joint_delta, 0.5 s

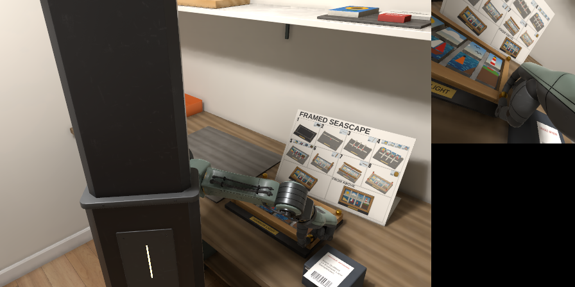R joints 119 4 88 33 -73 -63, -43 -456 35, 0 -1 -100, 48 -88 1, 4, tips 22 39 127, 25 69 128, 8 54 76, -13 51 68. Torso joints 776. Base. Camera -776 -137 782, 88 -5 -47, -7 -100 -3

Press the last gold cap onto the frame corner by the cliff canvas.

R500497515491486508502t500498500i500501500m500500501r500500500 B500500500
